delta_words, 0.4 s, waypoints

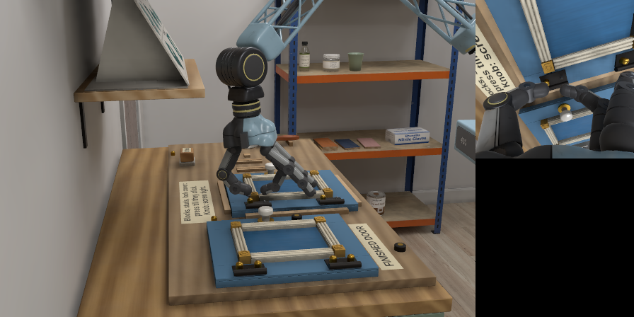R 35 441 1161, 11 99 -3, 97 -11 -20, 18, tips 0 -22 158, 30 119 162, 0 19 160, -30 120 160. Base. Camera 507, 0 30 95, 100 1 0

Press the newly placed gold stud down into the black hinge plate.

R right 15 down 9 near 1 tipnear 1 ccw 6 tipright 5 open 2t500500500i500505496m500501500r500503498 B501500500
